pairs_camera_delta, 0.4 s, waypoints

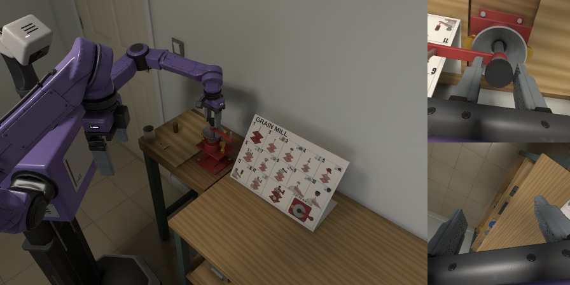R -214 21 714, 1 75 66, 7 -66 75, 94. L -4 -90 1387, 1 76 65, -71 -46 53, 43. Base. Camera 1085, -1 -75 -66

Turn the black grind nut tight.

R: position x=+0 y=-1 z=+0 | L: position x=-1 y=+0 z=+0 rotation rx=-0.3 ry=-45.5 rz=-39.4 | base forward=+0 left=+0 turn_left=+0.0
